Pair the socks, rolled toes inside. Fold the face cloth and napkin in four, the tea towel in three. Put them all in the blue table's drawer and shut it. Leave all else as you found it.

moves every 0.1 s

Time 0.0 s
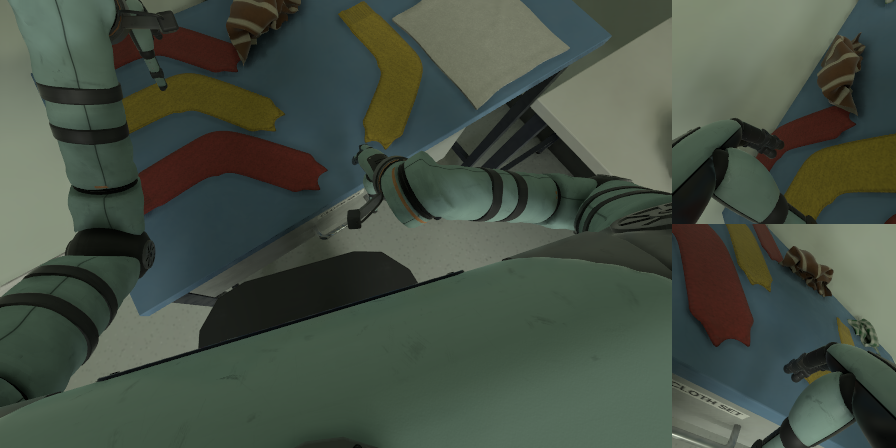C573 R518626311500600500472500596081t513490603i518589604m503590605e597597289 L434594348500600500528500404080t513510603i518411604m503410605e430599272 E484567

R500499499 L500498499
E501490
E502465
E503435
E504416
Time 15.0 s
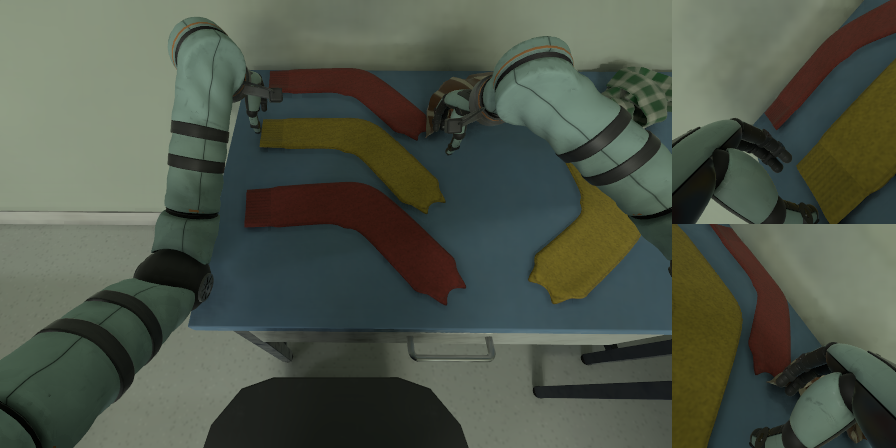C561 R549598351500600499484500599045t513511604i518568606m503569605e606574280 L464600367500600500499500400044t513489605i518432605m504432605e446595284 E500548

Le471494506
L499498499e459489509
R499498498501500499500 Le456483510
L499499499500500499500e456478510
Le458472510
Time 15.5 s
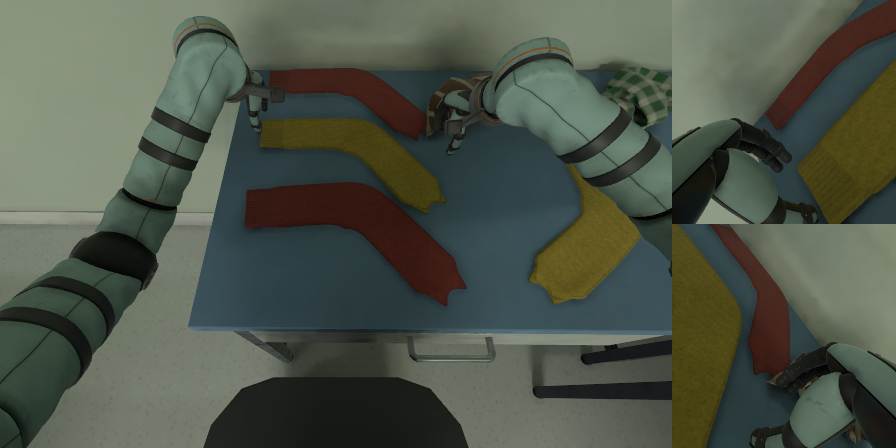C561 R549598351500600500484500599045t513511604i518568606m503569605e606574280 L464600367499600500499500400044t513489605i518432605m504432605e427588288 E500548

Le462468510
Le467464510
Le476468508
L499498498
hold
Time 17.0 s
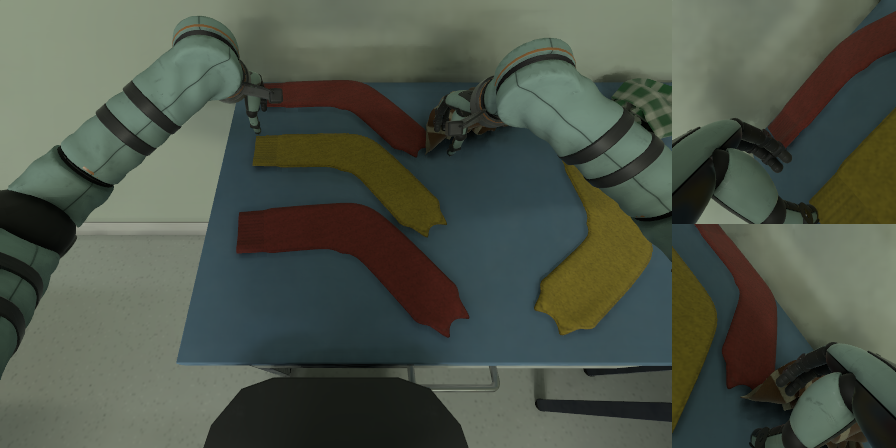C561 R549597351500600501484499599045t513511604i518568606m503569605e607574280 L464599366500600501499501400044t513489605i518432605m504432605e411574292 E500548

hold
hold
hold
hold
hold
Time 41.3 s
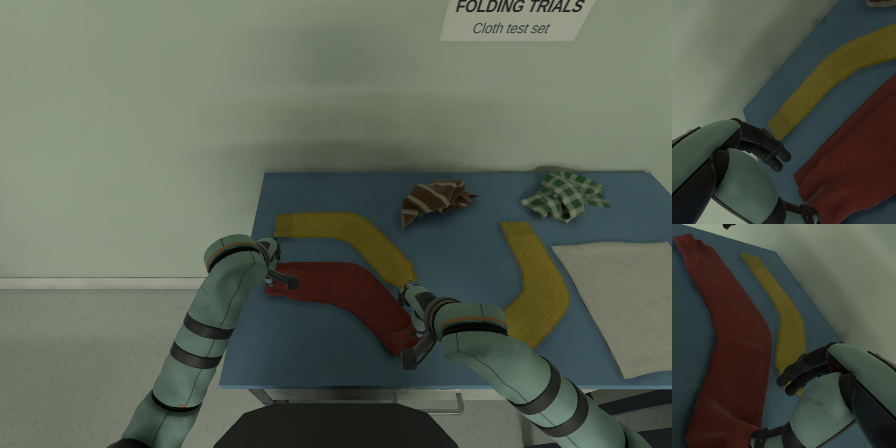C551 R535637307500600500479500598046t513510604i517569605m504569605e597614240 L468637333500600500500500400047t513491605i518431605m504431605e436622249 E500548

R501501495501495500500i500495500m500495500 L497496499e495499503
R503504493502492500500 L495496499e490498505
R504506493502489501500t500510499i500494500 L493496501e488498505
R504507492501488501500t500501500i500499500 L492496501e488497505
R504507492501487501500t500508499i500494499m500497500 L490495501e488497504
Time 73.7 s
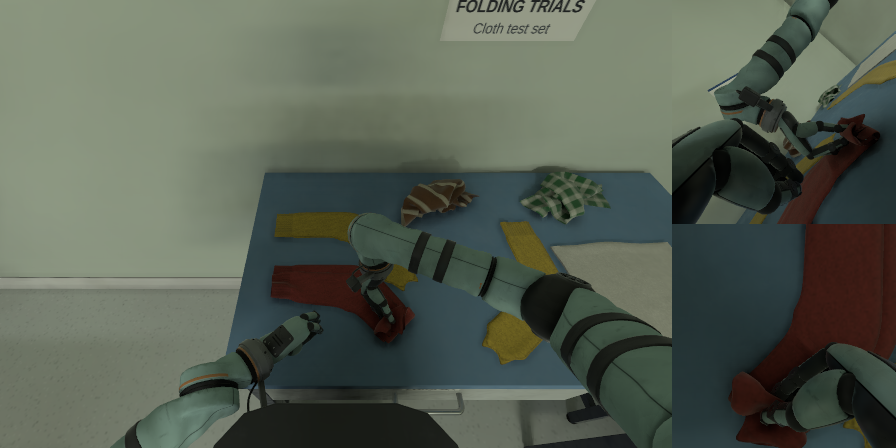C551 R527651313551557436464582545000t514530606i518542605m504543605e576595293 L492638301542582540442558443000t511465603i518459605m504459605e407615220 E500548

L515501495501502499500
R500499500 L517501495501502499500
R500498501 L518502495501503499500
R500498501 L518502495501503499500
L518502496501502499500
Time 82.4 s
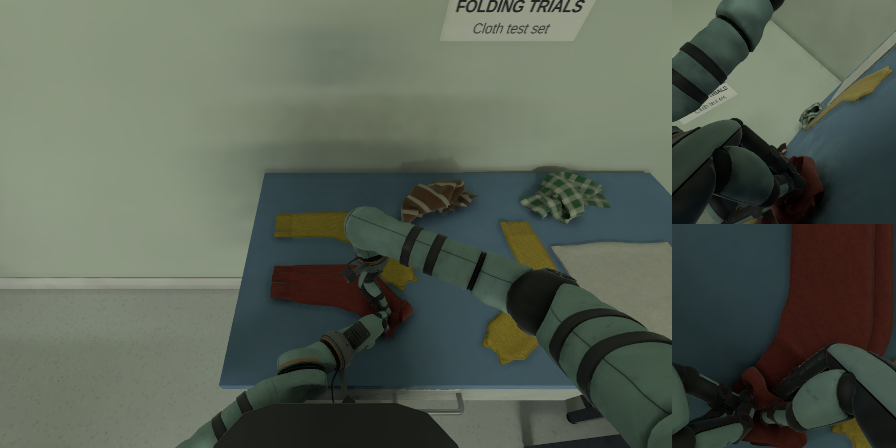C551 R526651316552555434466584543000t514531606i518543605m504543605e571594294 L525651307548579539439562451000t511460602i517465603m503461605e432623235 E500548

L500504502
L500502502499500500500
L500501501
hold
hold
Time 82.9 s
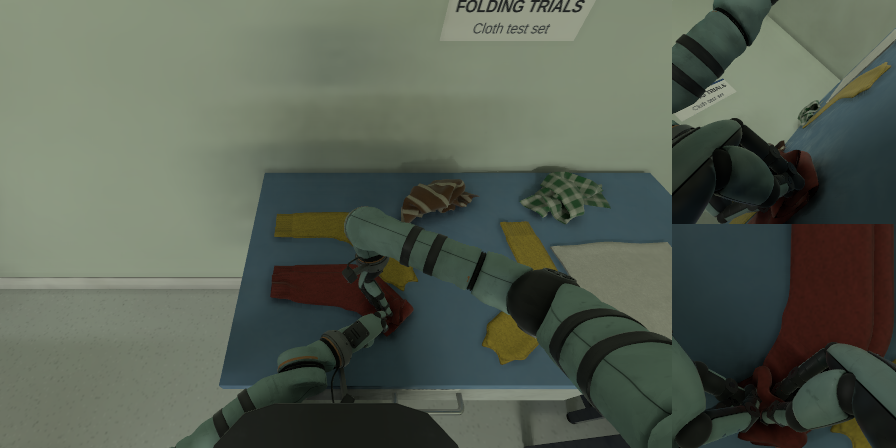C551 R526651316552555434466584543000t514531606i518543605m504543605e571594294 L524652308548579538439561450000t511460602i517464603m503461605e432623236 E500548

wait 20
Rt505540476i497477486m501489493
R499497499t502521490i499492495m500500497
R499495499501500501500t500497498i500511500m500513500
R499495499t499487499i500518501m501516501
R499495499501500501500t499484499i499517499m501516501
R500494500501500501500
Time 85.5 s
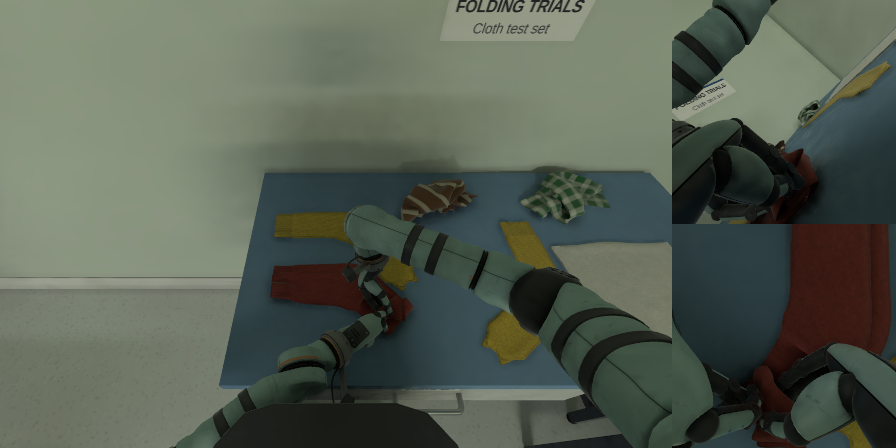C551 R526650317551556435465583544023t513522604i518559606m503558605e572594294 L525652308548579538439561450000t511459602i517464603m503461605e432623236 E500548

R500494500501500501500t500495500i500503499 L500498499
R499495500501500501500i500499500m500504500
R499495501501500501500t500501501m500502500
R499495501501500501500t500501500m500498500
R498495501
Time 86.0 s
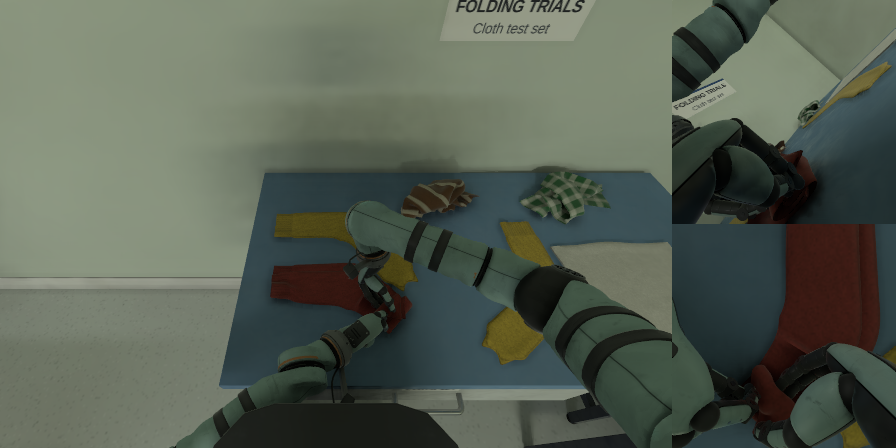C551 R526648317550558436463581545033t513517605i518561605m504564605e573593295 L525652308548579538438561450000t511459602i517464603m503461605e432623236 E500548

R498496501501500500500m500497500
R499496501
R499495502501500501500
R498495502
R498496502
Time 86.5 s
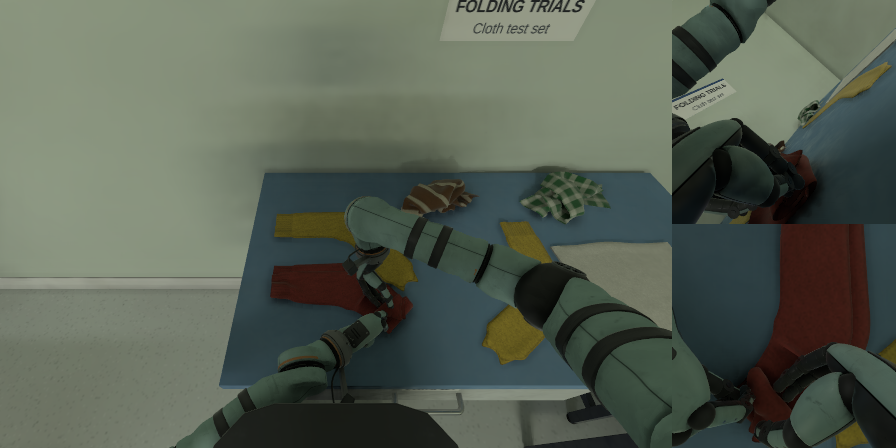C551 R525646319550560437463580547030t513518604i518561605m504561605e573592296 L525652308548579538439561450000t511459602i517464603m503461605e432623236 E500548

R499496502501500500500
R499496502
R498496502501500501500
R498497502
R499497501
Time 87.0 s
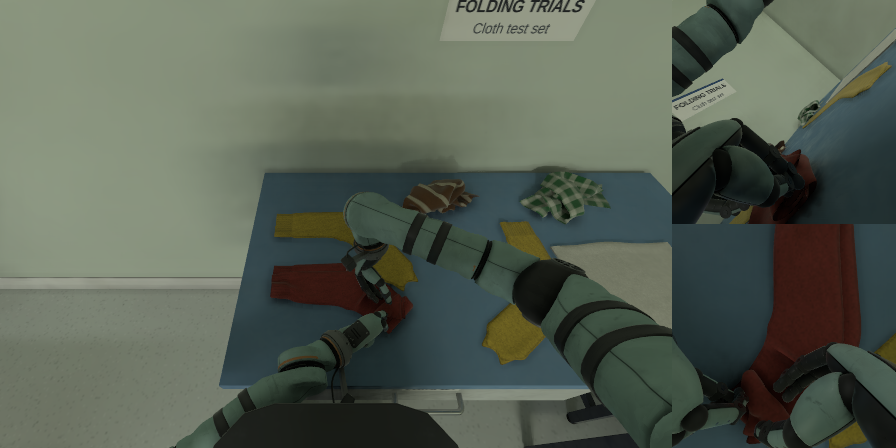C551 R524644320549561438462579548030t513518604i518561605m504561605e572591296 L525652308548579538439561450000t511459602i517464603m503461605e432623236 E500548

R499496501
R499497501
R499498501
hold
hold
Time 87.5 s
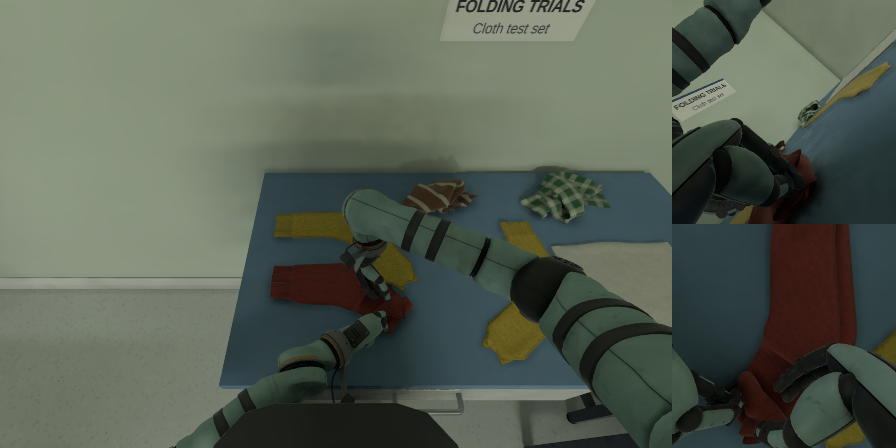C551 R524644321549561438462579548030t513518604i518561605m504561605e572591297 L525652308548579538438561450000t511459602i517464603m503461605e432623236 E500548

hold
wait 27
R501495498502500502500t500496500i500504500m500504500
R503492497505500504500t500490500i500510500m500510500
R505490496507500505500
R506488496509500507500
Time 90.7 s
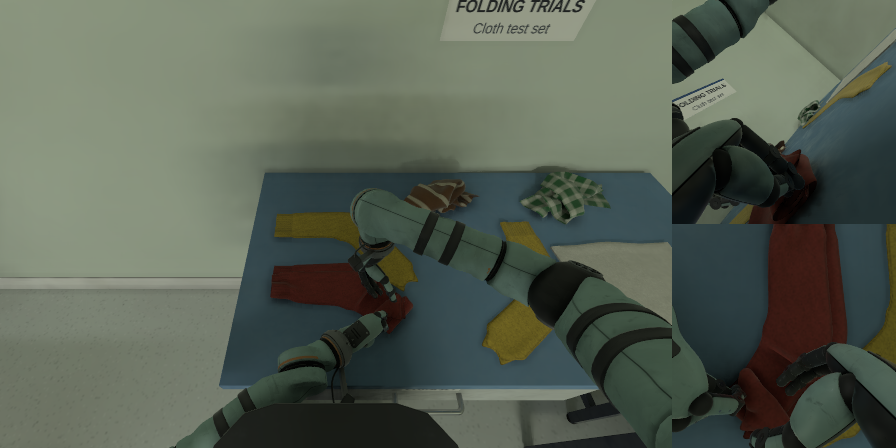C551 R525641321545569444457572554047t513510604i518570605m504570605e577591295 L525652308548579538439561450000t511459602i517464603m503461605e432623236 E500548

R506488495510500509500e523508485
R507490495511500509500e522511482
R507494495511500508500
R505497494511500509500
R505498494511500509500
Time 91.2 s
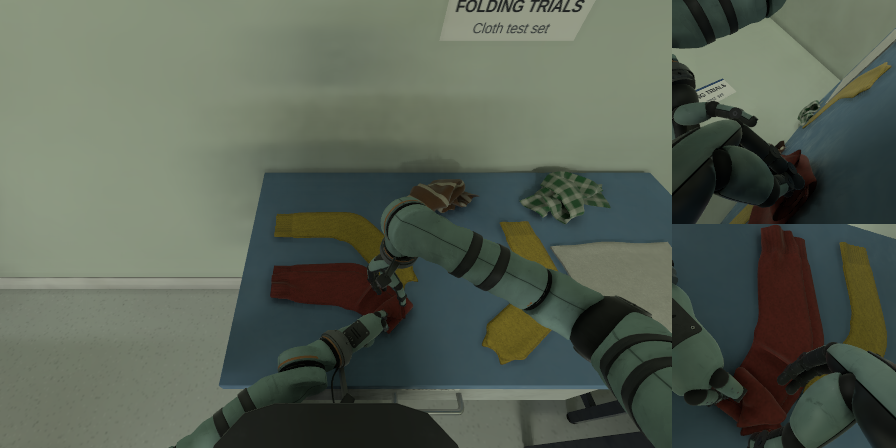C551 R528638319531587461446550568050t513508604i518571605m504571605e589596285 L525652308548579538438561450000t511459602i517464603m503461605e431623236 E500548

R505498494511500509500
R505498494511500509500
R504499493511500509500
R504500493511500509500
R504500494511500509500
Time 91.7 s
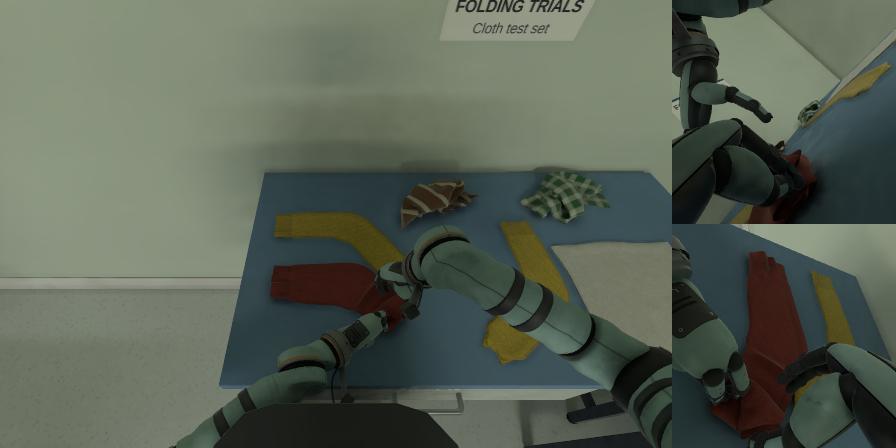C551 R530638317515597481439524576050t513508604i518571605m504571605e598602271 L524652308548579538438561450000t511459602i517464603m503461605e431623236 E500548

R504500494511500509500
R504500494511500509500
R504501494511500509500
R503502494512500509500
R502502493512500508500
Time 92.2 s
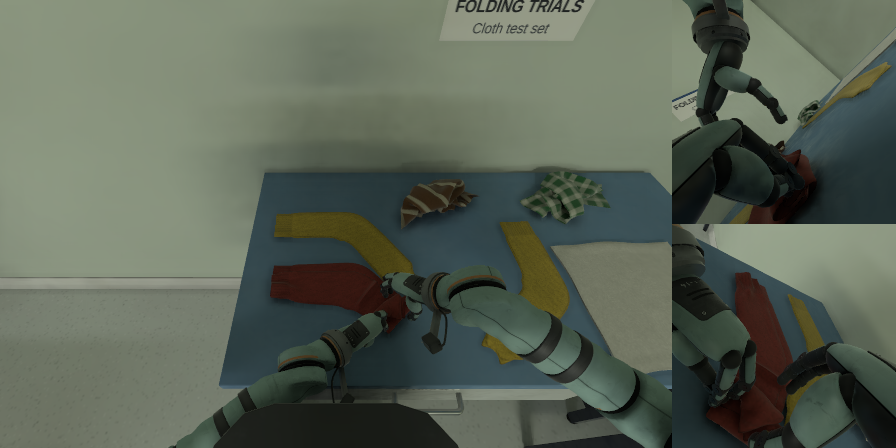C551 R531639315499600500437499578050t513508604i518571605m504571605e605605254 L524652308548579538438561450000t511459602i517464603m503461605e431623237 E500548

R502501494510500508500
R502501495508500506500
R501501497506500504500
R500500498
hold
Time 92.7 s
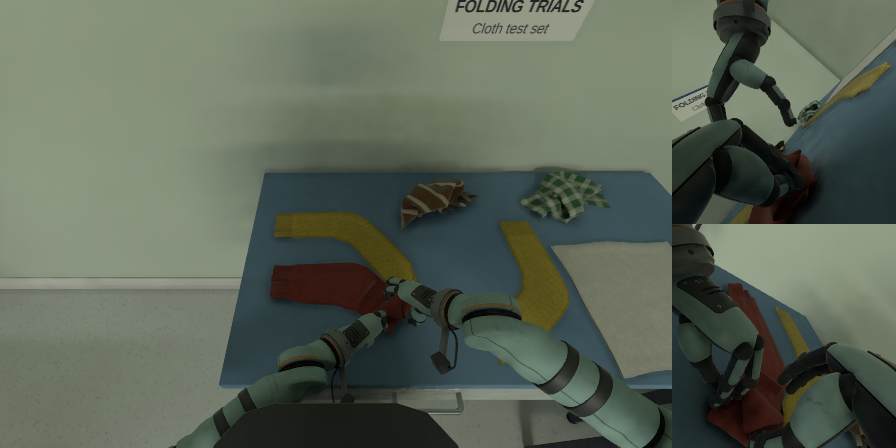C551 R532640313490599514438483577050t513508604i518571605m504571605e608606244 L524652308548579538438561450000t511459602i517464603m503461605e431623237 E500548

hold
hold
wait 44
R500500499501500501500t500504500i500496500m500497500
R500502499502499502500t500506500m500499500
R501503499502498502500t501519498i500488499m500494499
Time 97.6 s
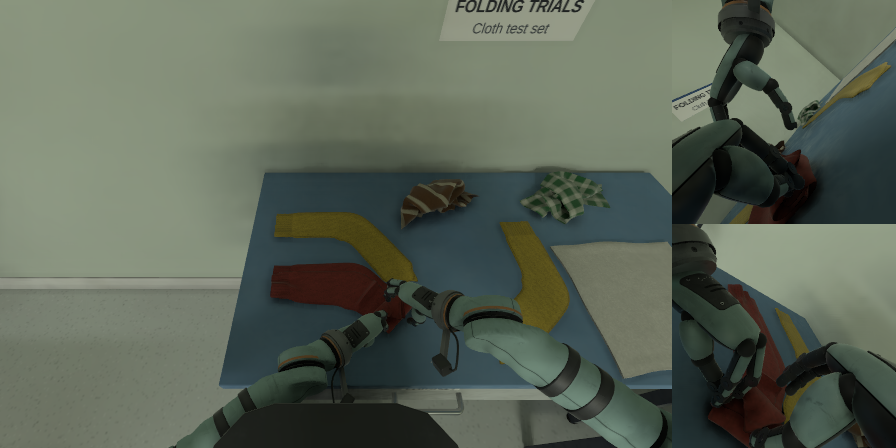C551 R532641313488598515438480576043t513512604i518567605m504569605e608606242 L524652308548579538438561450000t511459602i517464603m503461605e431623237 E500548

R502505499503497503500t500502500i500498500m500497500
R502506499504496503500t501512498i500491499m500494499
R502505499504497503500t499493501i500503501m500500501
R502505499503498503500
R501506498502498503500
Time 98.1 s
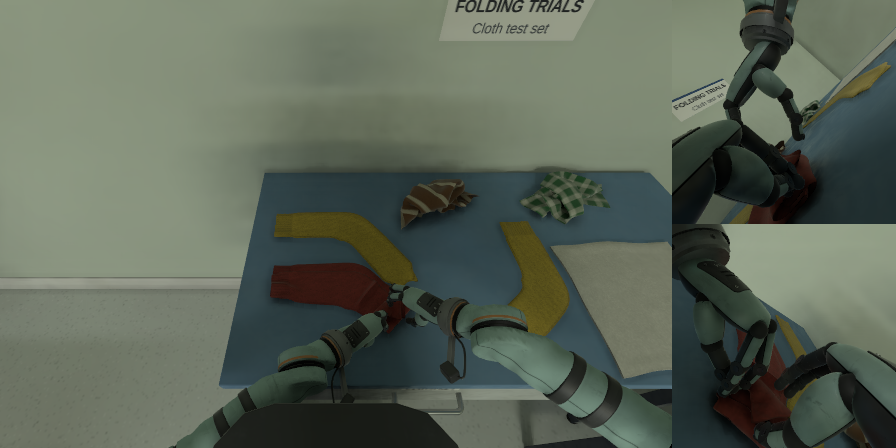C551 R533645313481596520435472571037t512515605i518564606m504566606e611604240 L524652308548579538438561450000t511459602i517464603m503461605e431623237 E500548

R501507498502498502500i500502500
R500506499
R499506500
R499506500
R499506499
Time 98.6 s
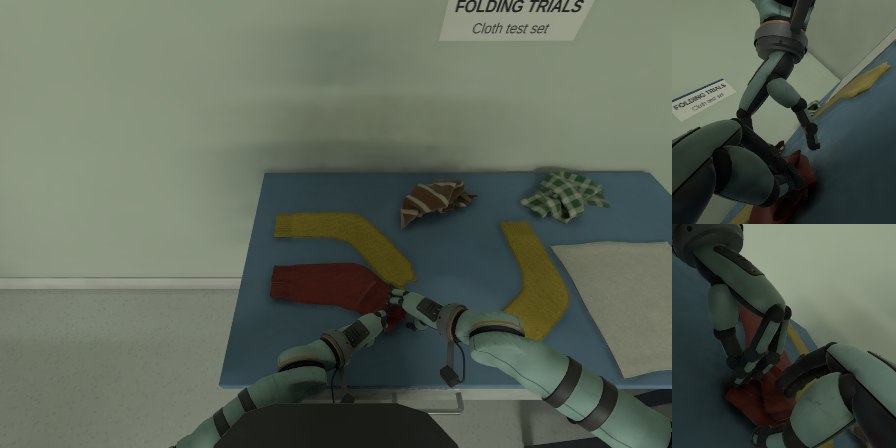C551 R534650313480596521434471570040t512513605i518565605m504566606e611604239 L524652308548579538438561450000t511459602i517464603m503461605e431623237 E500548

R499505499
R500505499
R500505499
R499504499
R499502500
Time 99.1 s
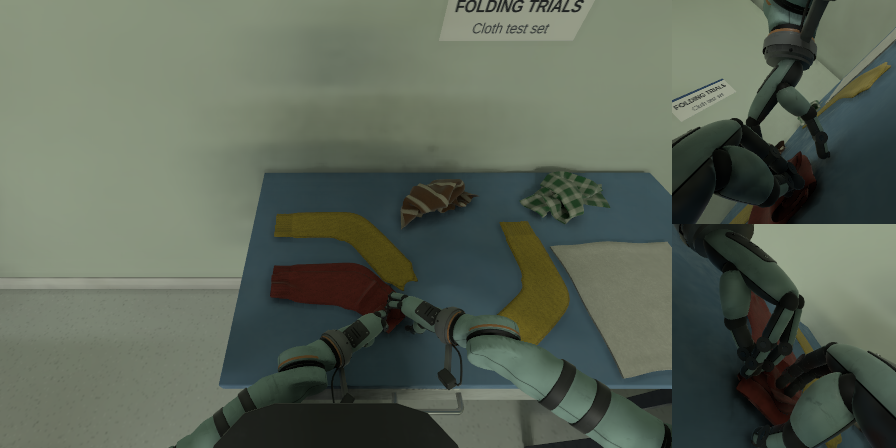C551 R533653313480596521435471570040t512513605i518565605m504566606e610605239 L524652308548579538438561450000t511459602i517464603m503461605e431623237 E500548

hold
hold
Rt501500500
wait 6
L498496499
L497493497
L494490495
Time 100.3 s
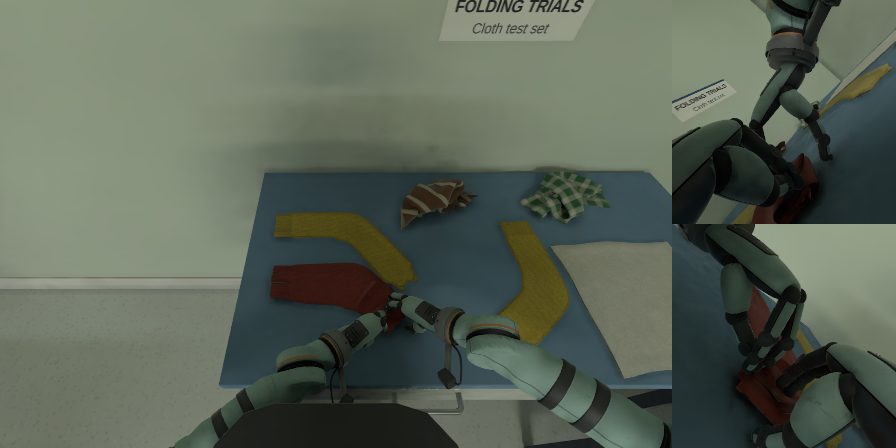C551 R534653313480596521434471570040t513513605i518565605m504566606e610605239 L524651308548579538438561450000t511459602i517464603m503461605e431623236 E500548

L491489494
L489489493
L488489492500499500500
L486490492500498500500
L485492492500497500500t504480489i499511494m501507495
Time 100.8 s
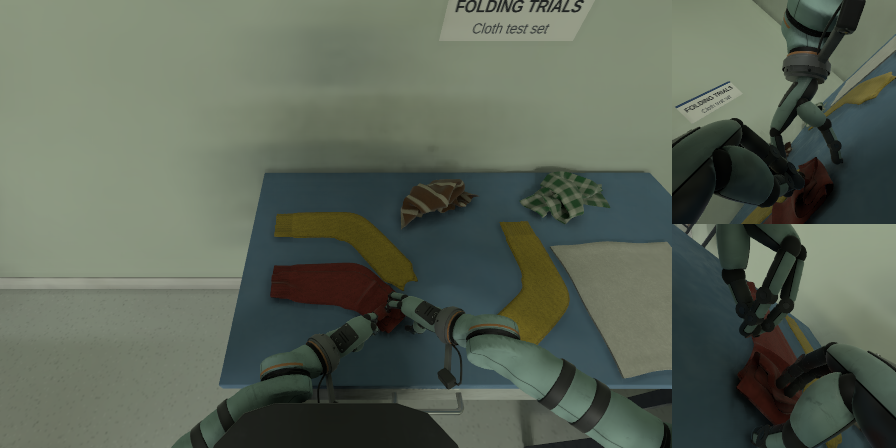C551 R534653313480596521434471570040t513513605i518565605m504566606e610605239 L518646304547579538439561449000t511459602i517464603m503461605e426622231 E500548

L486493493501497500500t503485492i500508496m500505496
L485494493501497500500t502490494i501505498m500503497
L485495493500497500500t502494497i503503499m501502499
L486495494500497500500t501501499i503499500m501501500
L489496495500498500500t499504501i499496502m501500501
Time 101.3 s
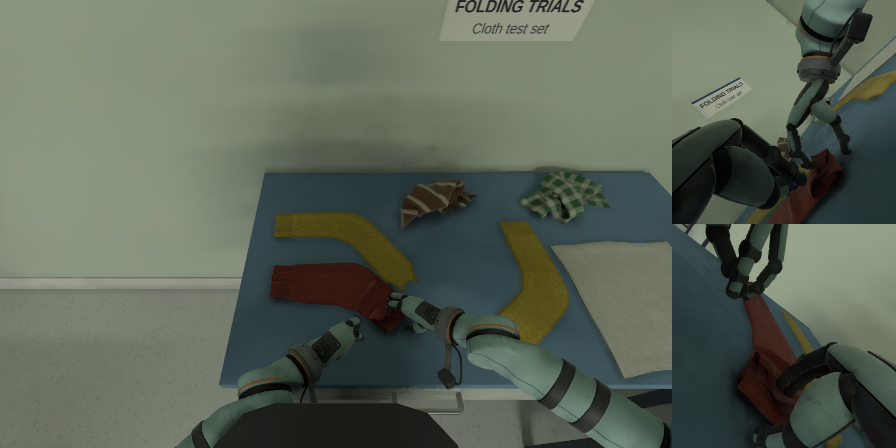C551 R534653313480596521434471570040t513513605i518565605m504566606e610605239 L510643301545579542442561446000t511460602i520463604m502458605e422621222 E500548

L492498497500498500500
L496498499i500497501
hold
Rt500499500
Lt499501500
Rt500503500i500497500m500496500
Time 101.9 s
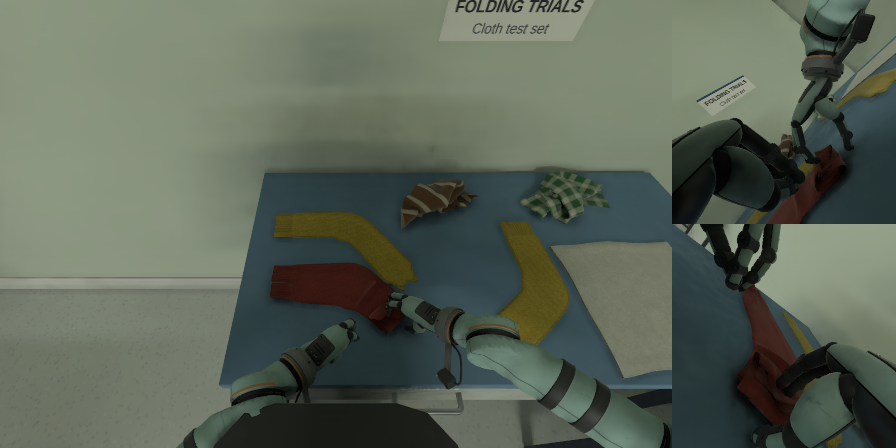C551 R534653313480596521434471570040t513513605i518565605m504566606e610605239 L508642300544579542443561445000t511461602i520460605m503458606e421620220 E500548

R499500500502500502500t500505500i500495500m500494500 Li501499500
R498500501504500503500i500495500
R498500501504500504500t500504500i500495500m500494500
R498500501504500504500t500504500i500495500m500495500 Lt499502500
R498500501504500503500t500504500
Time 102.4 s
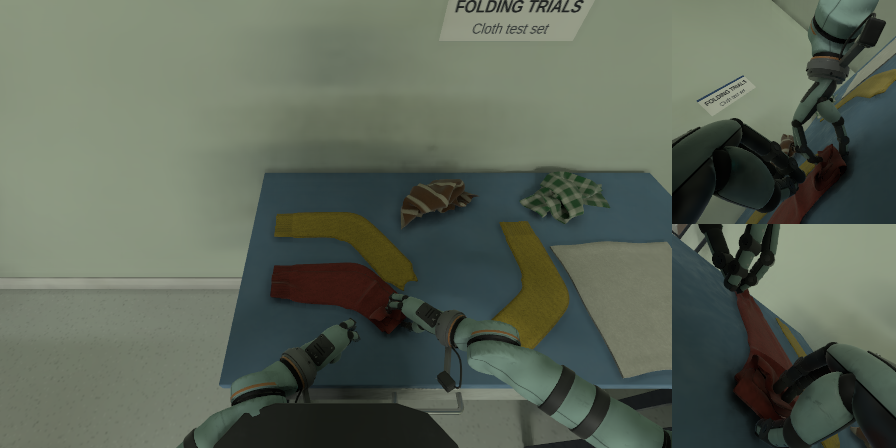C551 R533653314475593526436463568026t513519604i518559605m504558606e610605237 L508642300544579542443561445000t511461602i520460604m503458606e422620220 E500548

R497500502503500503500i500497499m500498499
R498500501502500502500t501512497i500491498m500494498
Rt502520494i499486496m500492497
Rt501517495i499489497
Rt499492502i500506501m500504501
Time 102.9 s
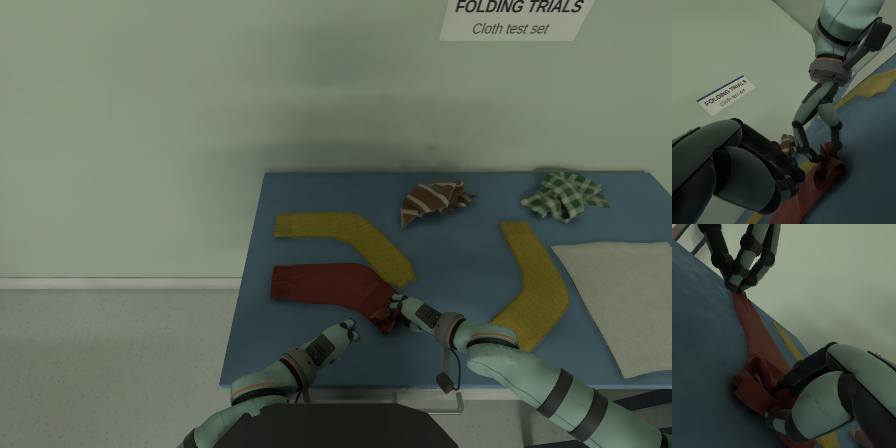C551 R532653314472591529437459566006t513532602i517550604m504551604e609606236 L508642300544579542443561445000t511462601i521459605m503459606e422620220 E500548

Rt499487503i501508502m500506502 Li499500500
R500499500t499486503i501508502m500507502
Rt500494501i501506501m500502501
Rt500497500i500501500 Lt499500500i500501500
Ri500498500
Rm500499500
Rt500498501
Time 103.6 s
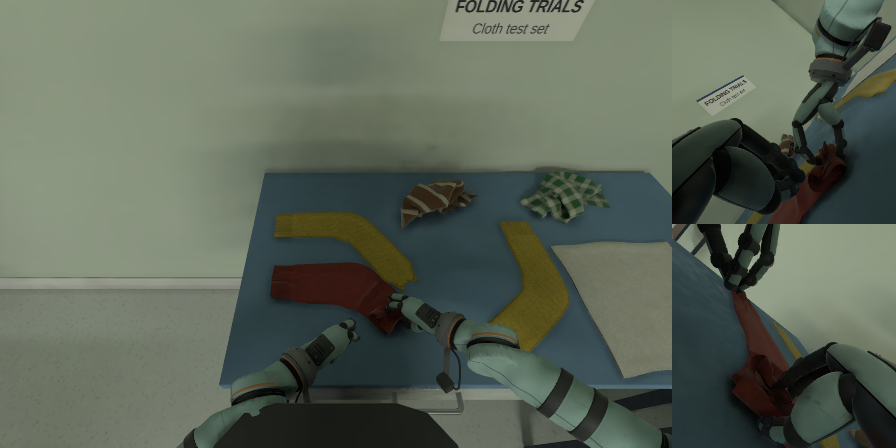C551 R532653315472591529437459566021t513523604i518557606m504556606e609605236 L508642300544579542443561445000t511462601i520460605m503459606e422620220 E500548

hold
Li499501500
R499499500
R499499500498500498500 Lm500500499
R499499501496500496500
R498498501494500495500
R498497501493500493500
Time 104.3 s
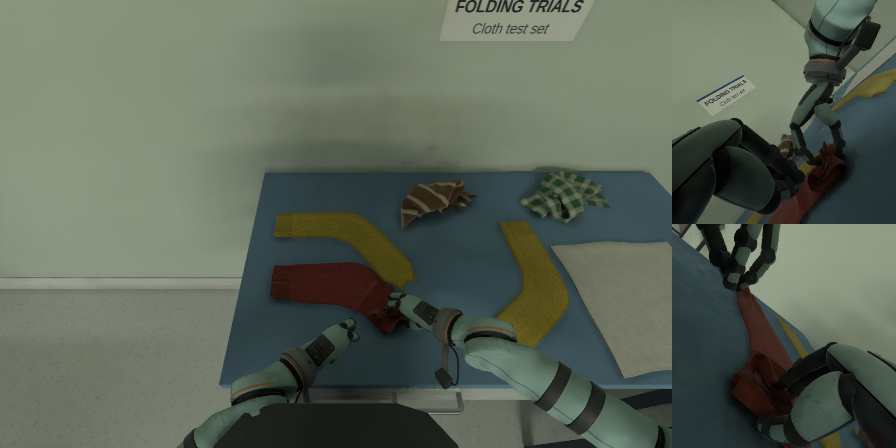C551 R532653315477594524435467569022t513522605i518557606m504556606e609606239 L508642300544579542443561445000t511462601i520460605m503458605e422620220 E500548

R498496501493500492500t500499500
R498496501492500493500t500501500
R498497501492500493500
R498497501492500492500
R498497501492500492500
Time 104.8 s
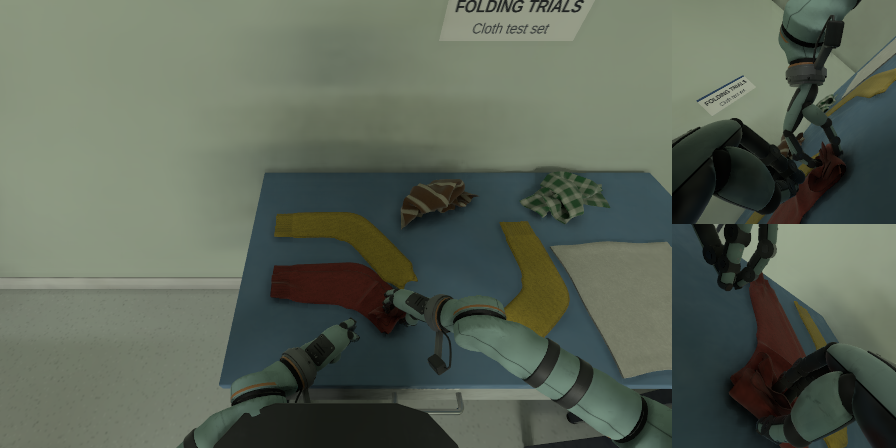C551 R532652315491599510432487572022t513522605i518557606m504556606e608605247 L508642300544579542443561445000t511462601i520460605m503458605e422620220 E500548

R498497501492500492500
R498496501492500492500
R498496501491500493500
R498497501491500493500
R498497502492499492500
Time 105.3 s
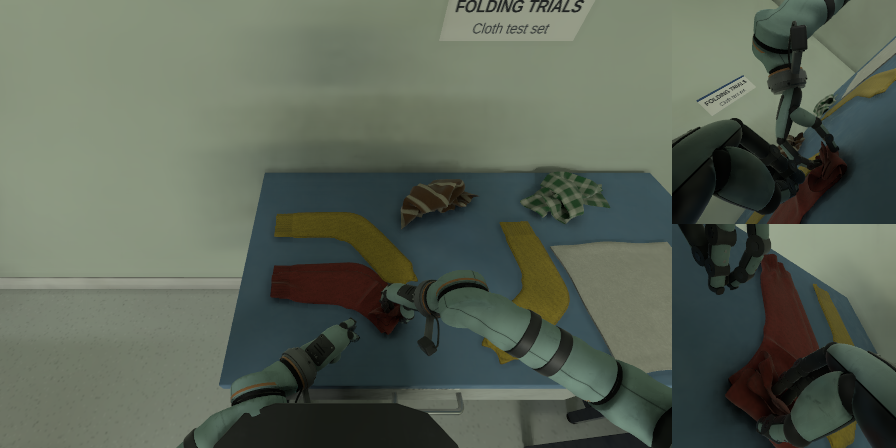C551 R532651315505600494432508572022t513522605i518557606m504556606e604605258 L508642300544579542443561445000t511462601i520460605m503458605e422620220 E500548

R498497502492499492500
R498497501492500492500
R498497501493500493500
R498498500494500494500
R499498500495500495500
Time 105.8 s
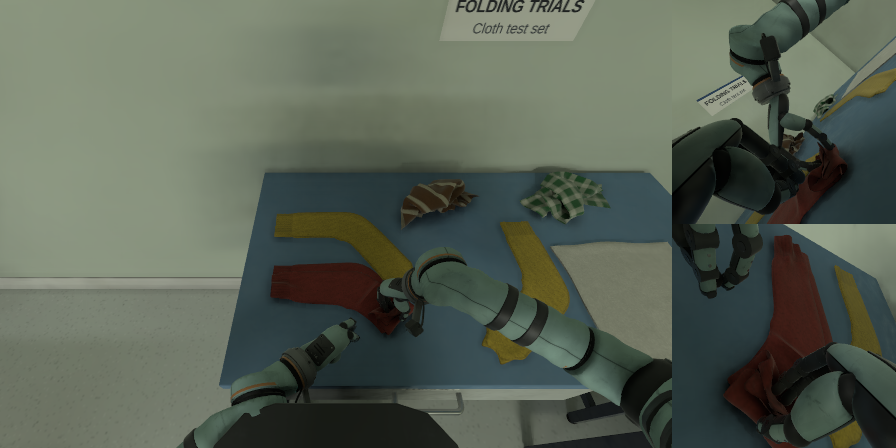C551 R531651316519596480433527569022t513522605i518557606m504556606e600603268 L508642300544579542443561445000t511462601i520460605m503458605e422620220 E500548

hold
hold
hold
hold
R500498499501500501500t500496500i500504500m500504500
R501498498502500502500t500491500i500509500m500509500
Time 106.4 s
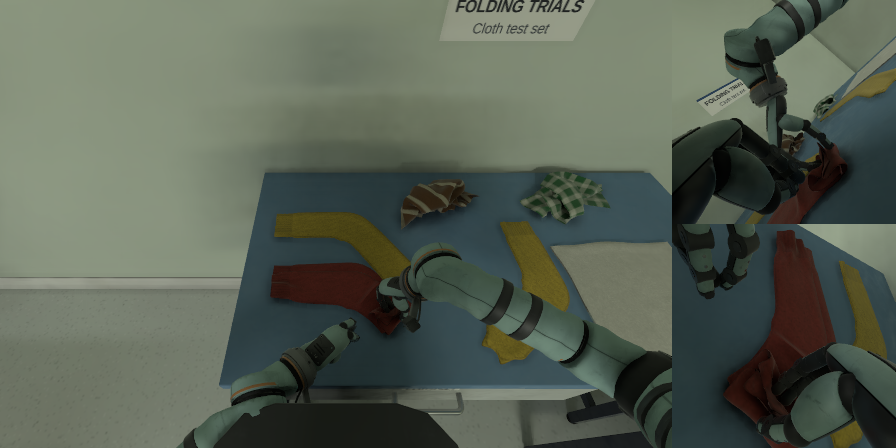C551 R531651316520596478434530569023t513521605i518557606m504557606e599602269 L508642300544579542443561445000t511462601i520460605m503458605e422620220 E500548

R502499497503500503500
R502499497505500504500
R502499496505500505500
R502499496505500505500
R502499497506501505500 Lt499501500
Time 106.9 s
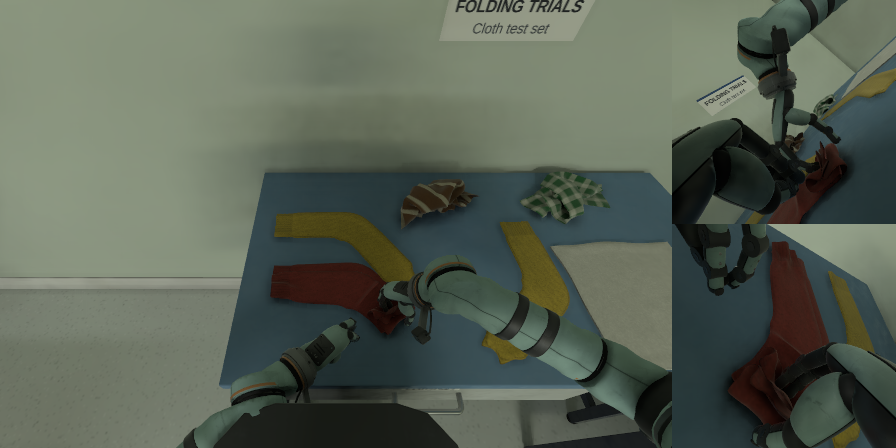C551 R532651315513598486432519571039t513513605i518565606m504565606e603603263 L508642300544579542443561445000t511462601i520460605m503458605e422620220 E500548

R502499497506500506500
R502499497506500506500
R501500498506500505500
R501500498506500505500
R501500498505500505500
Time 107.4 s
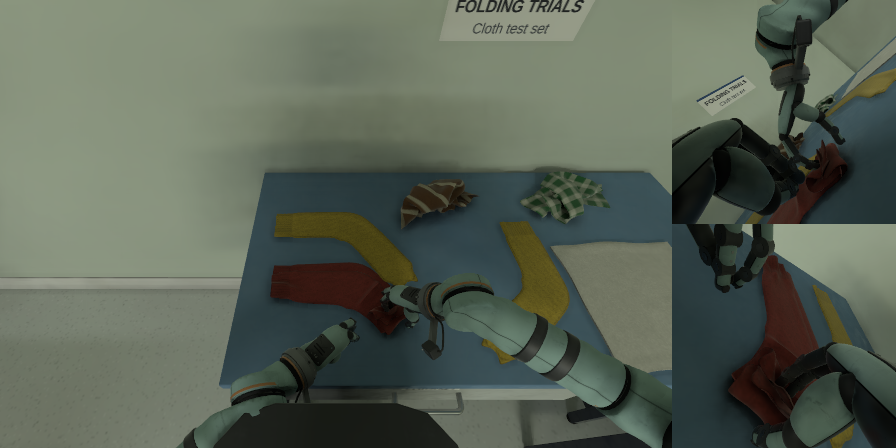C551 R533651314502600498431503572039t513513605i518566606m504565606e607604254 L508642300544579542443561445000t511463601i519460605m503458605e422620220 E500548

R501500498505500505500
R501500498506500506500
R501501498506500506500
R501501498506500505500
R501501498506500505500
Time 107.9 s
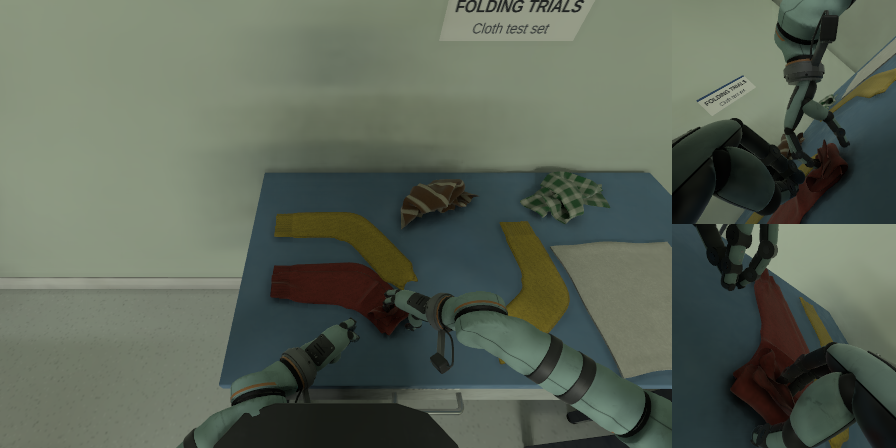C551 R533652314492599507431490572039t513513605i518566606m504565606e609604247 L508642300544579542443561445000t511463601i519460605m503458605e422620220 E500548

R500501498506500505500
R500501498505500505500
R501501498505500505500
R500500499504500504500
R499500500503500502500
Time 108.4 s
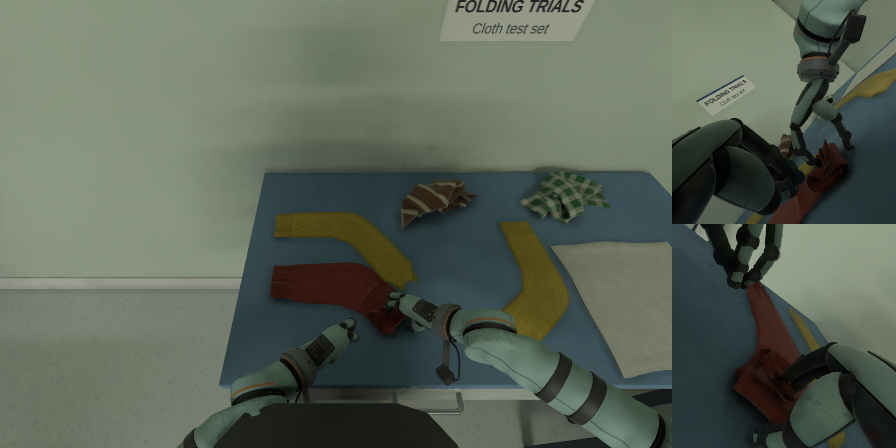C551 R533653313483597517433475570039t513513605i518566606m504565606e610605241 L508642300544579542443561445000t511463601i519460605m503458605e421620220 E500548

hold
Rt500500499
R500500500
hold
R500499500500500501500t500503500i500496500m500496500
R499499499t500505500i500494499m500494499
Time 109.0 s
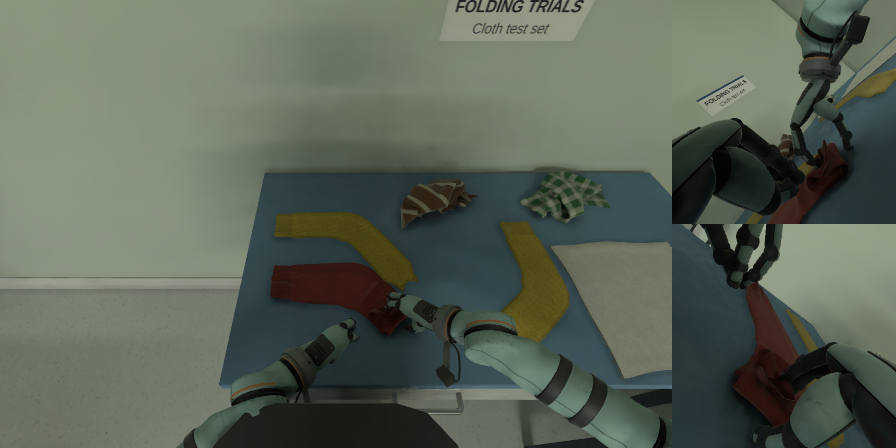C551 R533653313482597519433474570039t513514604i518565606m504565606e610605240 L508642300544579542443561445000t511463601i519460605m503458605e422620220 E500548

R499500499501500501500i500493500m500494500
R499500500502500501500t500504501i500494500m500495500
R500500500502500502500t500503500i500495500m500495500
R499500500t500503501i500493500m500494500
R499500500502500501500t500504500i500494500m500495500
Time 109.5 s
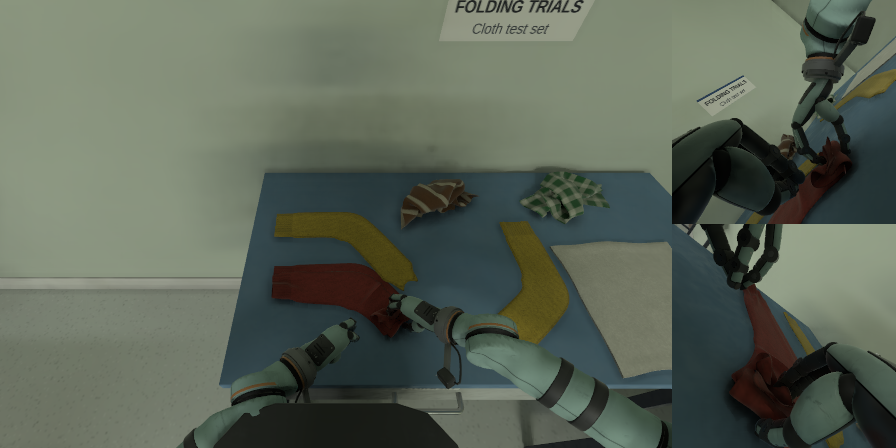C551 R533653314479596521434471569023t513520604i518556606m504556605e610605240 L508642300544579542443561445000t511463601i519460605m503458605e422620220 E500548

R499500501502500501500t500504500i500494500m500495500
R499501501502500502500t500505500i500493500m500494500
R498501501t499505500i500493500m500494500
R498501502501501501500t499504500i500492499m500494499
R497501503501501501500t500505500i500491498m500494499
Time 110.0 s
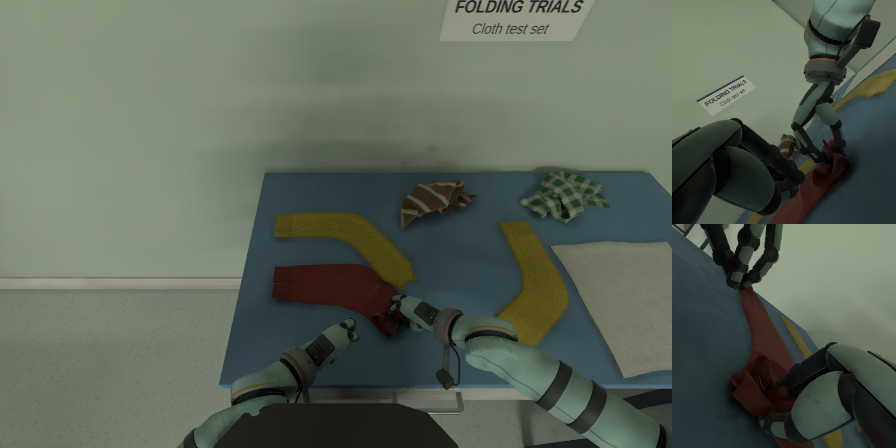C551 R533654314477594524435467568011t513525605i518549607m504549606e609605239 L508642300544579542443561445000t511463601i519460605m503458605e422620220 E500548

R496501503501500501500t500505500i499492498m500494499
R496501504t500501500m500494500
R496502504i499498499m500494499
Rm500493499
Rt501509498i500495498m500497498
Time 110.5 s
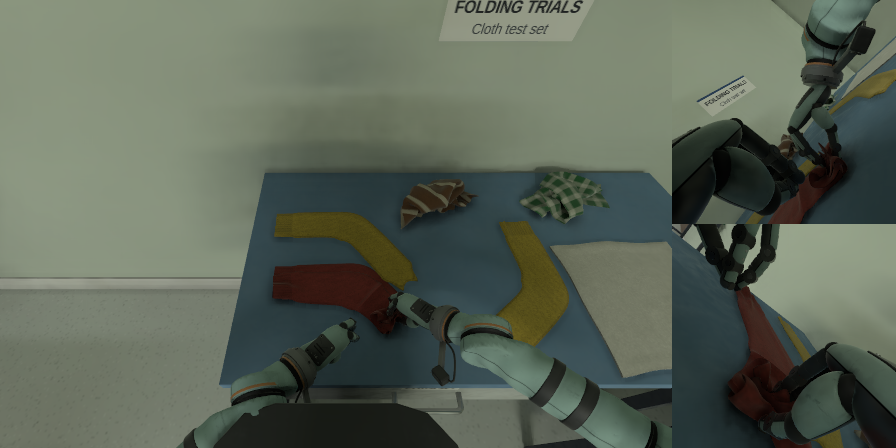C551 R531653316476594525435466568007t512524605i518545606m503543606e608606240 L508642300544579542443561445000t511463601i519460605m503458605e421620220 E500548

Rt502522493i499487495m501494496
Rt504535484i498478489m501490493
Rt506542476i496473484m501485491
hold
Ri497473484
hold
Rm501484491
Rt506541476i497472484
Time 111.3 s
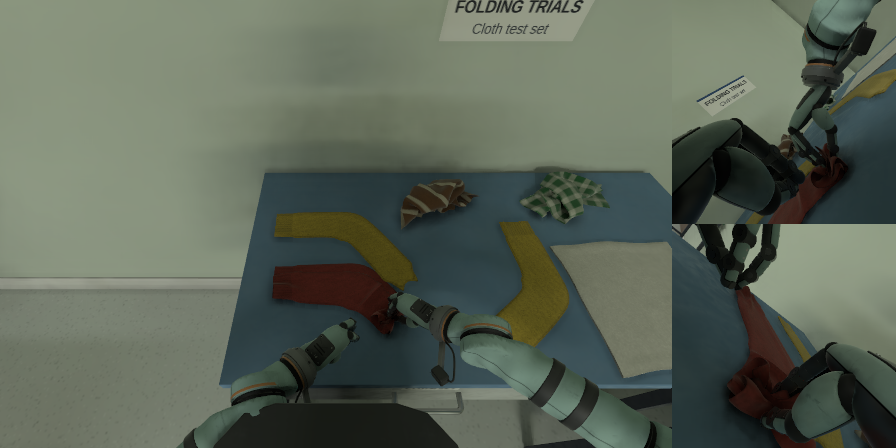C551 R531654316476594525436465568004t512527605i518543606m504544606e608606240 L508642300544579542443561445000t511463601i519460605m503458605e422620220 E500548

hold
Ri497472483m502483491
Rt507542475m502483490
hold
Rt507543475
Li499501499
hold
Ri496472483m502483490
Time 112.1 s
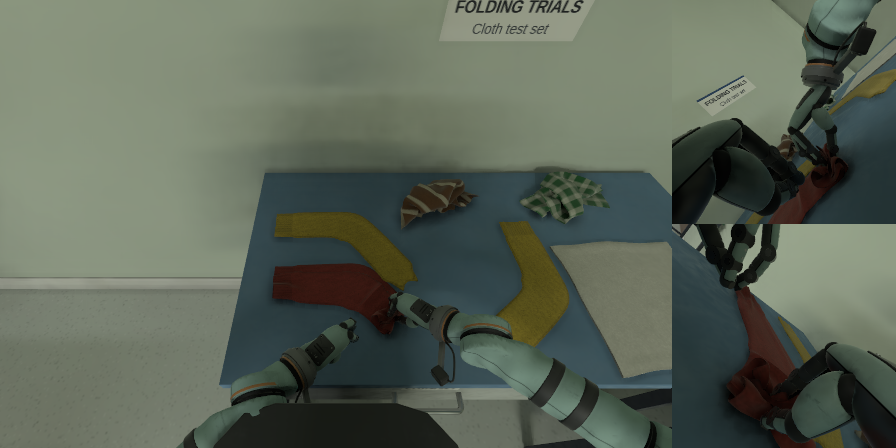C551 R531653316476594525436465568003t512527605i518542606m503544606e608606240 L508642300544579542443561445000t510463601i519461604m503458605e422620220 E500548

hold
Li501499500
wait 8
Lm500500501
hold
hold
Lt499500500
Li501498501m500501499
hold
hold
hold
Li499500500
Li499501500
hold
hold
